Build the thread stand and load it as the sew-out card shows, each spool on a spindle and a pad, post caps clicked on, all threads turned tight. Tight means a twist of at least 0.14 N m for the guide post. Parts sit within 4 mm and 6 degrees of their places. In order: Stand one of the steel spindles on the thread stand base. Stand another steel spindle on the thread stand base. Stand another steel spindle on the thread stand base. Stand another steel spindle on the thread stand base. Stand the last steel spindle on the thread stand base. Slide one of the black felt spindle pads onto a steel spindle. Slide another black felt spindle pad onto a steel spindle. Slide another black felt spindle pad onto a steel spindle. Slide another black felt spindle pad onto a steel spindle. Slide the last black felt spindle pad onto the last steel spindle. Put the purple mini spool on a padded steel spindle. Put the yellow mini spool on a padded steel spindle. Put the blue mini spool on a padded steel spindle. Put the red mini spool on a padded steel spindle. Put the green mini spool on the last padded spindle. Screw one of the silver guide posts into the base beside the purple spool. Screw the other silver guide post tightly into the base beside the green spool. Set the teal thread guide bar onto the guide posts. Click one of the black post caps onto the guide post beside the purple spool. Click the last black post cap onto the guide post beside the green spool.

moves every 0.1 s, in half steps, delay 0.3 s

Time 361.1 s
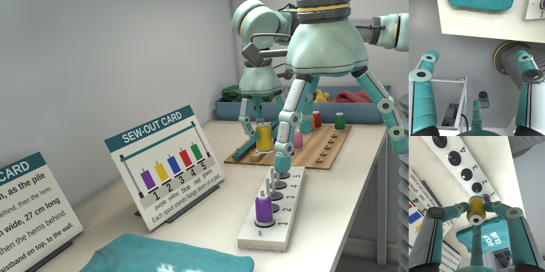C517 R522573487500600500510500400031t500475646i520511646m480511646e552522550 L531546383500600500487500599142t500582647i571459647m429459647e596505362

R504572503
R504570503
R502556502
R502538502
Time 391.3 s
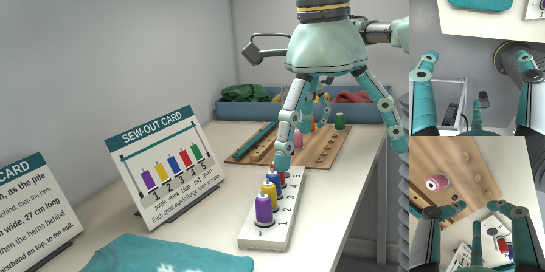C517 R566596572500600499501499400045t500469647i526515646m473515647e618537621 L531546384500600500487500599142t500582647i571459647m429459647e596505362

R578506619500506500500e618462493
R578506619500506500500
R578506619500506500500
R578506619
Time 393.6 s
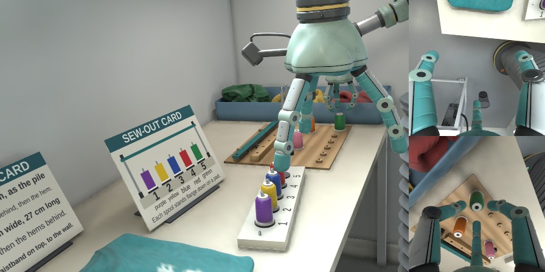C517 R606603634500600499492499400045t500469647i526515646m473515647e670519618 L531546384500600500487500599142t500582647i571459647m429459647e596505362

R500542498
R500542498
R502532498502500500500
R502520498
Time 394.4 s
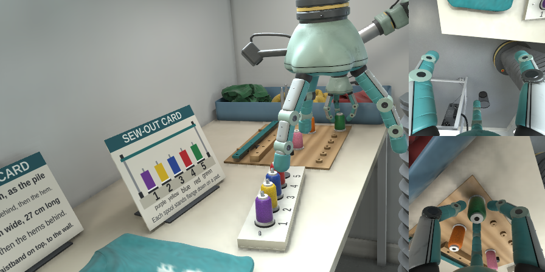C517 R605613634500600500492500400045t500469647i526515646m473515647e667523620 L531546384500600500487500599142t500582647i571459647m429459647e596505362

Rt500505500m505498500
Rt500505500i496498500m505498500
Rt500505500i495497500m505497500
Rt500505500i495497500m505497500
R502498498t500501500i495497500m501499500
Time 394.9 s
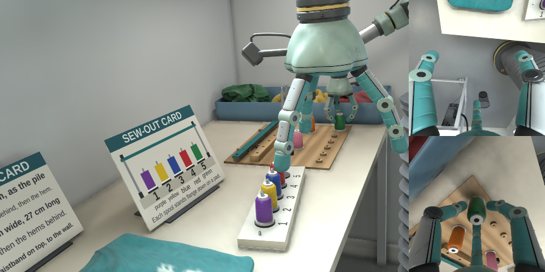C517 R605613634500600500492500400040t500472647i525514647m476514647e667523620 L531546384500600500487500599142t500582647i571459647m429459647e596505362

Rt500503499i496498498m504497498
Rt500506497i492495496m509495496
hold
hold
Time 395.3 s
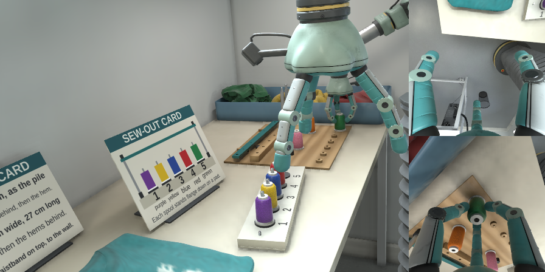C517 R605613634500600500492500400034t500475647i521512648m478513647e667523620 L531546384500600500487500599142t500582647i571459647m429459647e596505362

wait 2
R500494498
R499482494
R492468485
R476458460e494494501
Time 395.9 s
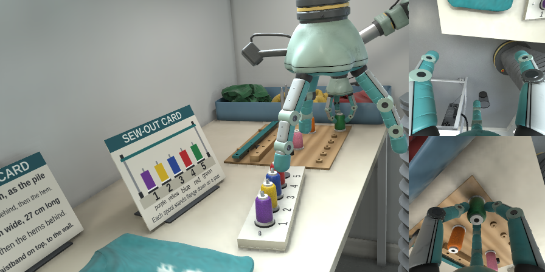C517 R605613634500600500492500400032t500476646i521512647m479512647e667523620 L531546384500600500487500599142t500582647i571459647m429459647e596505362

R458454431e481498505
R441454408e462504511
R434454399e445508514
R431456395
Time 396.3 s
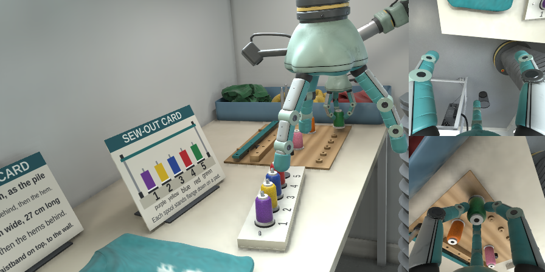C517 R603609631500600500492500400032t500476646i521512647m479512647e667522620 L531546384500600500487500599142t500582647i571459647m429459647e596505362

R429456395
R431456393
R431456393
R431456393
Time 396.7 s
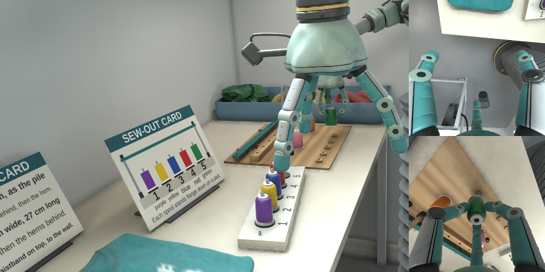C517 R593602616500600500492500400032t500476646i521512647m479512647e660523622 L531546384500600500487500599142t500582647i571459647m429459647e596505362

R429456393
R429456393
R431458393
R431458393
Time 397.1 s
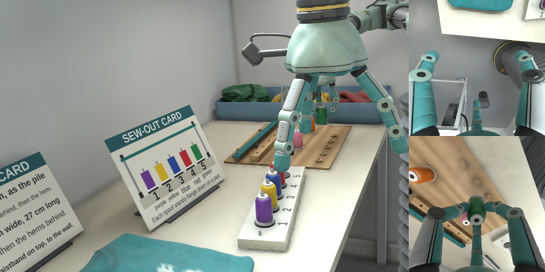C517 R579594596500600500492500400032t500476646i521512647m479512647e645526624 L531546384500600500487500599142t500582647i571459647m429459647e596505362

R431456393
R431456393
R431456393
R431456393e356514432
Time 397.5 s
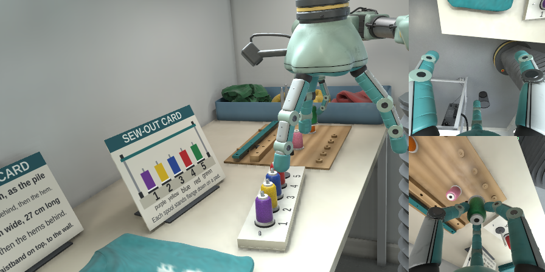C517 R567587578500600500492500400032t500476646i521512647m479512647e624533623 L531546384500600500487500599142t500582647i571459647m429459647e596505362

R429456393e367500428
R429456393
R431456393
R436460398
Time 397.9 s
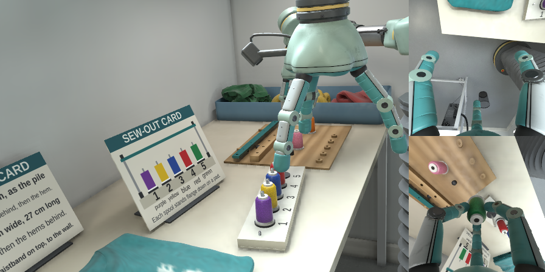C517 R556581562500600500492500400032t500476646i521512647m479512647e599539614 L531546384500600500487500599142t500582647i571459647m429459647e596505362

R441466408
R456480431e439480436 Le495502507
R470494453e463488460
R487502476e483490479
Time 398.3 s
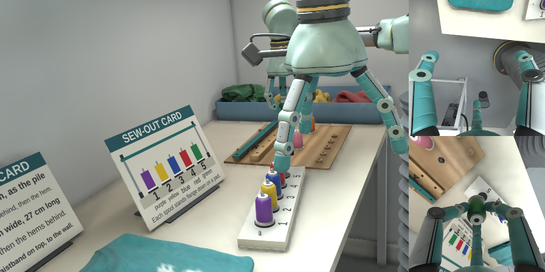C517 R542574541500600500492500400032t500476646i521512647m479512647e579537600 L531546383500600500487500599142t500582647i571459647m429459647e596505362

R497500492e491500491
Re497500495
hold
hold
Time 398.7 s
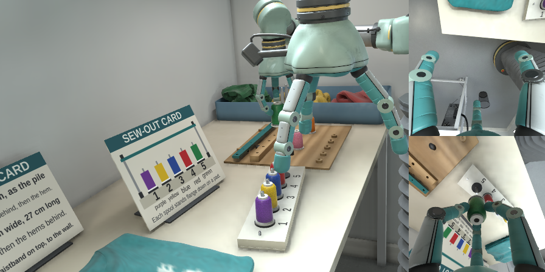C517 R537573533500600500492500400032t500476646i521512647m479512647e571534592 L531546383500600500487500599142t500582647i571459647m429459647e596505362

hold
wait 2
Rm507495496
hold
hold
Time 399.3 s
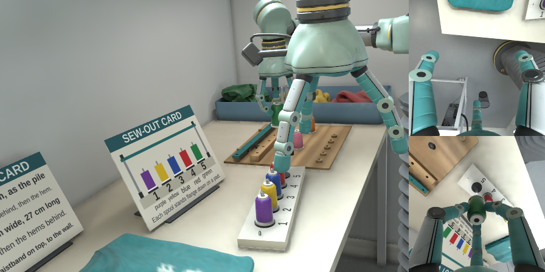C517 R537573533500600500492500400032t500476646i521512647m479512647e571534592 L531546383500600500487500599142t500582647i571459647m429459647e596505362

R504516503
R504536503
R504560503t500506498i492495496m508495497
R502570500
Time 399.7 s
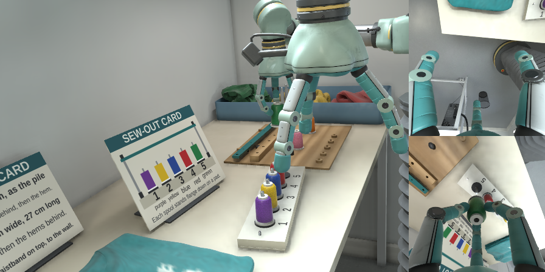C517 R537573533500600500492500400032t500476646i521512647m479511646e571534592 L531546383500600500487500599142t500582647i571459647m429459647e596505362

R502568500t500507498
R504556501i492495496
R504538501
R502526500
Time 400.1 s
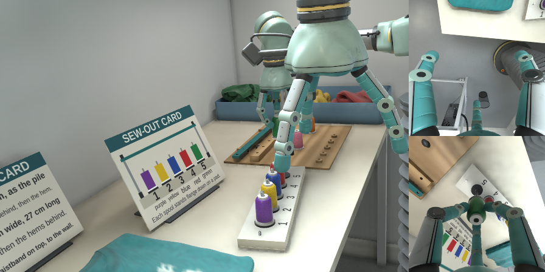C517 R537583534500600500492500400032t500475646i521512646m479511646e572539593 L531546383500600500487500599142t500582647i571459647m429459647e596505362

R502522500
R502524500
R504538501
R502552500
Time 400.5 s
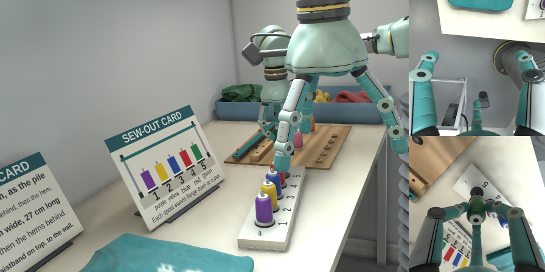C517 R537590534500600500492500400032t500476647i521512646m479511646e573545593 L531546383500600500487500599142t500582647i571459647m429459647e596505362

R502564500
R502566500
R502554498
R502540498
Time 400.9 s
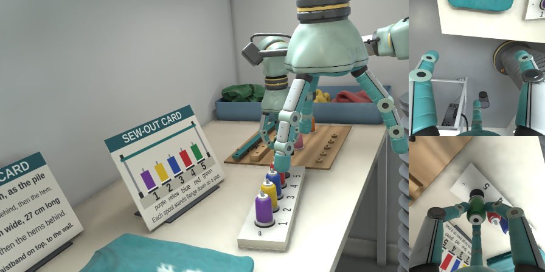C517 R537598534500600500492500400032t500476647i521512646m479511646e573548593 L531546383500600500487500599142t500582647i571459647m429459647e596504362

R502524500
R502514500
hold
hold
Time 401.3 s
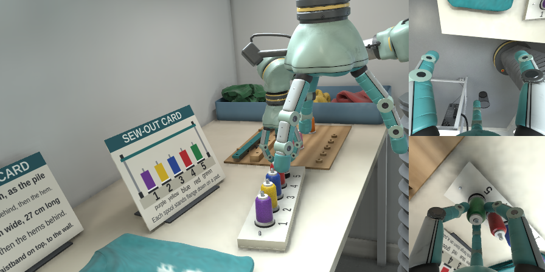C517 R537607534500600500492500400032t500476647i521512646m479511646e575554593 L531546383500600500487500599142t500582647i571459647m429459647e596505362

hold
R502496500t500505498i494496498m507497498
R502490500t500502499i498499499m502499499
R504476501t500499500i501500500m499500500
R504458503t500498500i502501500m498501500
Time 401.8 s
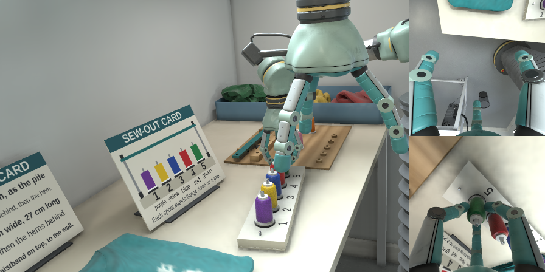C517 R537608534500600500492500400032t500476647i521512646m479511646e575555593 L531546383500600500487500599142t500582647i571459647m429459647e596504362

R504434513500498500500t500497500i503501500m497501500
R508418529500494500500t500496500i503502500m496502500
R513426565500488500500t500496500i503502500m496502500
R520446598500480500500m497502500
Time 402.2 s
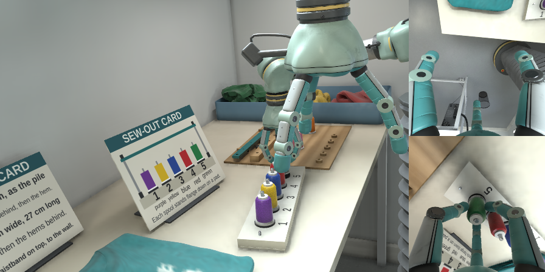C517 R537606534500600500492500400035t500474647i522513646m478512647e575554593 L531546383500600500487500599142t500582647i571459647m429459647e596505362

R524464623500474500500i502501500
R527472631500468500500i501501500
R527474633500466500500m500501500
R527476631500466500500
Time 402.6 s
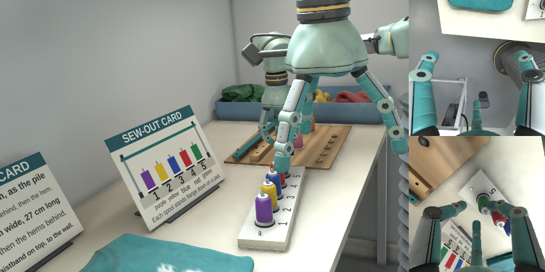C517 R539594543500600500498500400044t500470647i526514646m474514647e579546600 L531546383500600500487500599142t500582647i571459647m429459647e596504362

R525476631500464500500
R525476631500462500500
R525474631500462500500
R527474631502462500500
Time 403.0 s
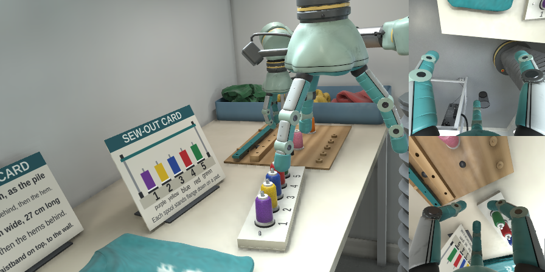C517 R542590563499600500515500401045t500469647i527515646m473515647e595540612 L531546384500600500487500599142t500582647i571459647m429459647e596505362

R527474629502462500500
R527474629502460500500
R526474629500460500500
R525474631502462500500
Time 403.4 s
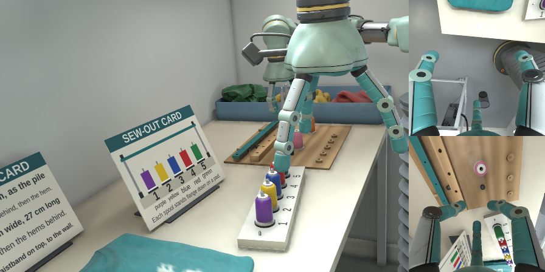C517 R547586588500600499538499408045t500469647i527515646m473515647e610536619 L531546384500600500487500599142t500582647i571459647m429459647e596505362

R525474631502462500500
R527474629502464500500
R527476629502464500500
R526476627502466500500
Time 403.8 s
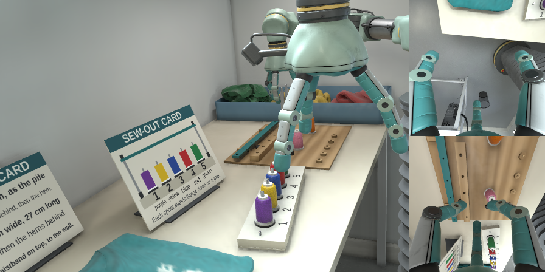C517 R551582611500600499558499419045t500469647i527515646m473515647e620534622 L531546384500600500487500599142t500582647i571459647m429459647e596505362

R524476623502470500500
R524480611500474500500
R518490584500482500500
R514502555502488500500
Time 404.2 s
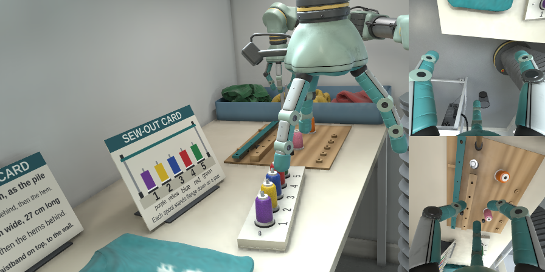C517 R555578633500600499574500433045t500469647i527515646m473515647e623533623 L531546384500600500487500599142t500582647i571459647m429459647e596505362

R508506527
hold
hold
R502496498
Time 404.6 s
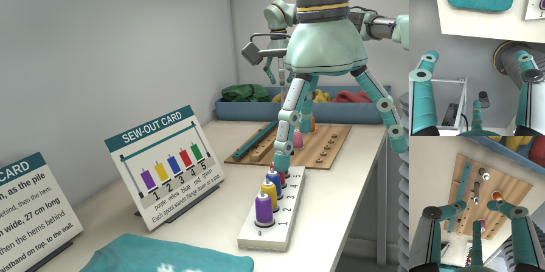C517 R558576649500600498581499441045t500469647i527515646m473515647e621533622 L531546384500600500487500599142t500582647i571459647m429459647e596505362

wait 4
R501496496
R501496494
hold
hold
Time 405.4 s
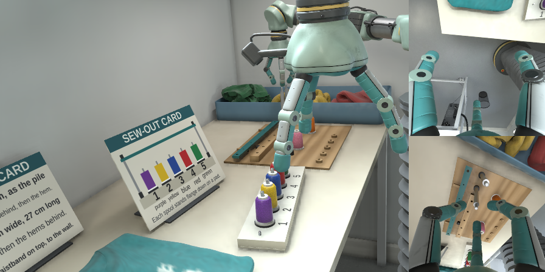C517 R558577651500600500582500443045t500469647i527515646m473515647e621533622 L531546384500600500487500599142t500582647i571459647m429459647e596505362

R502496498
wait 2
R502508498t500509500i493496500m507496500
R502520498t500502499i498499499m502498499
R502536498t500506498i493496498m507496498
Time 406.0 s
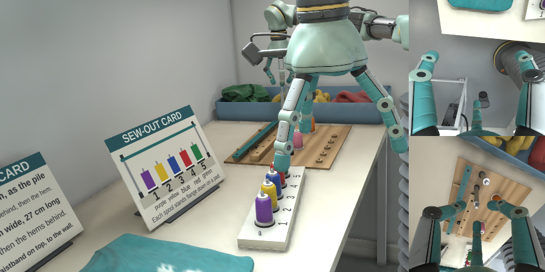C517 R558577651500600500582500443045t500469647i527515646m473515647e621533622 L531546384500600500487500599142t500582647i571459647m429459647e596505362

R502544500t500505500i496498500m504498500
R502548498500500500500t500503501i498499501m503499501
R502546498t500502501i498499501m502499501
R502536498i499500500m501500500
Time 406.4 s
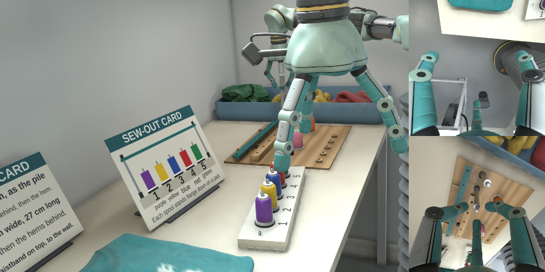C517 R558581651500600500582500443033t500475645i521512645m479512645e622533622 L531546384500600500487500599142t500582647i571459647m429459647e596505362

R502524498t500504499i495497498m505497498
R502512498t500502500i498499500m502499500
Rt500502499i497498499m503498499
Rt500500501i500500501m499500501
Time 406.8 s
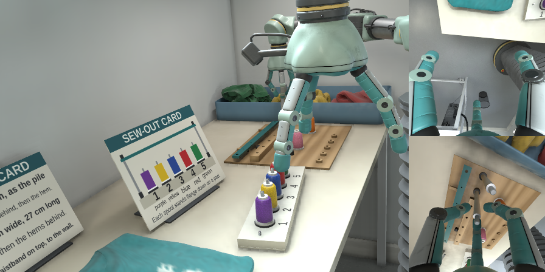C517 R558589651500600500582500443028t500478646i519511646m481511646e622534623 L531546384500600500487500599142t500582647i571459647m429459647e596505362

Rt500502499i498499499m502499499
Rt500499501i502501501m499501501
Ri501500501m499500501
Rt500504501i498498501m502498501
Rt500505500m504498500
Rt500506500i495498500m505497500
Rt500506500i495498500m505497500
